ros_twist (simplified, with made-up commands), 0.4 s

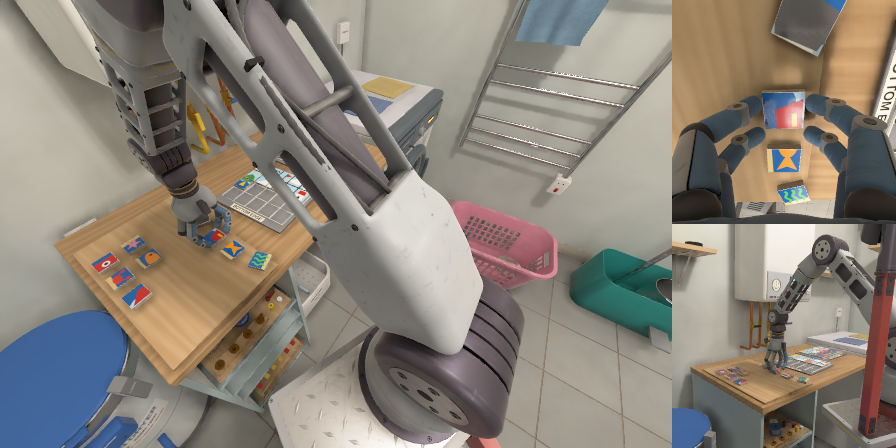R 821 208 838, 0 -1 -100, 42 -91 1, 41, tips 18 -29 146, 18 29 146, -18 29 146, -18 -29 146. Base. Camera 291 148 1345, 56 -35 -75, -53 -85 0

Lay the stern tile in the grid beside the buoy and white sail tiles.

twist: {linear: {x: -0.001, y: -0.001, z: -0.013}, angular: {x: 0.00, y: 0.00, z: 0.00}}
gripper: {position: 0.038}
thumb: {thumb_x: 0.000, thumb_y: 0.004, thumb_z: 0.002}
index: {index_x: 0.000, index_y: -0.001, index_z: 0.000}
middle: {middle_x: 0.000, middle_y: 0.001, middle_z: 0.000}
ring: {ring_x: 0.000, ring_y: 0.001, ring_z: 0.000}
cmd_vel: {linear: {x: 0.000, y: 0.000}, angular: {z: 0.000}}
